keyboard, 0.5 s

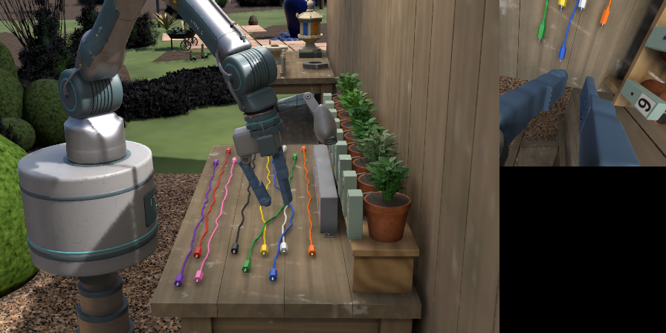R 50 436 1126, 23 97 -2, 97 -23 -5, 22. Base. Camera 610, -1 31 95, 100 3 0

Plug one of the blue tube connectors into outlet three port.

> f46
